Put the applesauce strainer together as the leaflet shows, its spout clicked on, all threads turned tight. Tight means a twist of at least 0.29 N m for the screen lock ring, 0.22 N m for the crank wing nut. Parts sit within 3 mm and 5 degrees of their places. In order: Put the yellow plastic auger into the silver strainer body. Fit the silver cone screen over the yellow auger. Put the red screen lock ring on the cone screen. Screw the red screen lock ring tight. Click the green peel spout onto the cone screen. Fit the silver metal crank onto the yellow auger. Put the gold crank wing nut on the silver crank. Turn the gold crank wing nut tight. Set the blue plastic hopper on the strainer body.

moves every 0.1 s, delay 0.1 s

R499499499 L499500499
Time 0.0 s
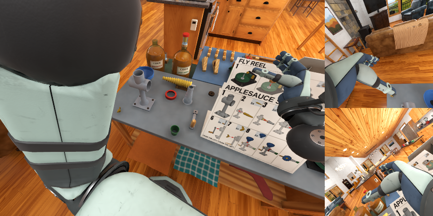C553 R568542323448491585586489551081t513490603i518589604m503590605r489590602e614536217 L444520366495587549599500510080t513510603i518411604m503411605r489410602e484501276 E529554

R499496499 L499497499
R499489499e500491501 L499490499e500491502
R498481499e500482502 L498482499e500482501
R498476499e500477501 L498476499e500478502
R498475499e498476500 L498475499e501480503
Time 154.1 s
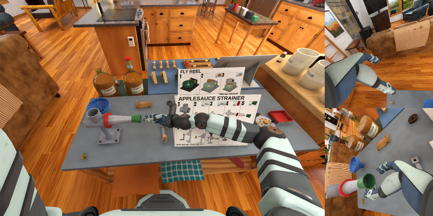C550 R478622341400502492496572570064t513501604i520577605m505578605r492533555e590591299 L388522324475589538585501553078t513507604i520418605m505414605r492466556e461501263 E500550

R504491499501499498500 L512530532481523493500t500490500i500510500m500511500
R505487499501499497500 L516536533478528492500t500489500i500510500m500511500
R507484499502499496500 L519539531478531492500t500489500i500504500m500511500
R509481498503499495500 L522541527479532493500t500496500i500504500m500505500
R510479497503499494500 L524541523480533493500t500496500m500504500
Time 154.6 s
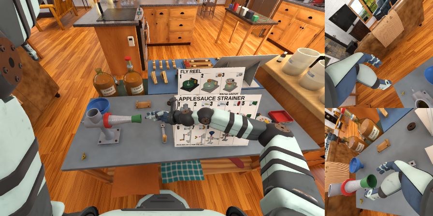C550 R482616341401509490499570572064t513501604i520577605m505578605r492533555e592587298 L397541340498600508600501507048t513491605i520431606m505431605r492466556e457505272 E500550

R512479497503498494500 L526541520482533492500i500501500
R513479497504498494500 L527541518483533492500t500487498i500506499m500507498r500500498
R513479497505498494500 L529540516483534492500t500499500i500501500m500501500r500501500
R514479497505498493500 L530540513484535492500r500500501
R515479496505499493500 L531539510486535492500m500497501r500500501
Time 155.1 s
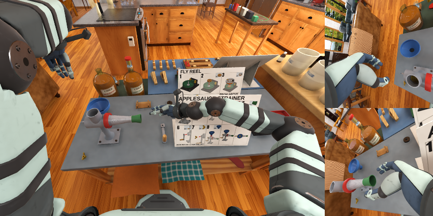C550 R488605340403521489505564577064t513501604i520577605m505578605r492533555e596576298 L412563350505596471584480449037t513485604i520435605m505435605r492467555e454508278 E500550

R516478496505499493500 L533538508487535492500t500502500
R516478496506498493500 L535537506488535491500
R517479496506498493500e508486493 L536536504490536490500
R517479495506498493500 L536535503491537490500
R517479495507498493500 L537532501492536490500
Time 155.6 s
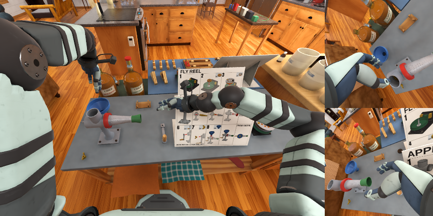C550 R497595338407534489511555583064t513501604i520577605m505578605r492533555e600566294 L430583353491586450531455416042t513488604i520434606m505433605r492466556e452511284 E500550

R518479495507498493500 L539531499494537489500
R519480495507498493500 L540529498496537488500
R519480495507498493500 L541526497497536488500
R518480495507499493500 L541523496499535488500
R518480495507499493500 L541520495501535488500
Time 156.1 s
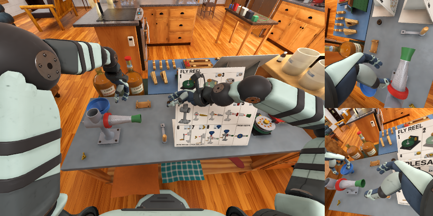C550 R508584336412547492514541590064t513501604i520577605m505578605r492533555e605558288 L452599353474585454462447424042t513488604i520434606m505433605r492466556e450516289 E500550

R518481494507498494500 L542517495502535487500
R518482494507498494500 L544513495504536486500
R518482495507499493500 L545510495506535486500
R518482494507499493500 L545506497508533487500
R518483494507499494500e508498489 L542504500509530488500
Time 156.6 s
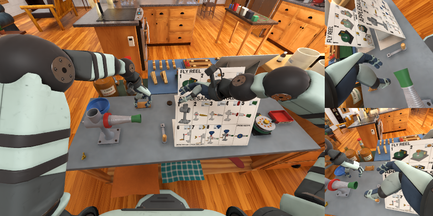C550 R518575335419559497516527595064t513501604i520577605m505578605r492533555e610552281 L476608352472594480413466465042t513488604i520434606m505433605r492466556e451521293 E500550

R518483494508499494500 L535509502508522491500
R518483494508499494500 L528519503506514495500
R518484494508499494500 L520532503
R518485493508499495500 L515541501501501499500
R517486493508499496500 L512544500
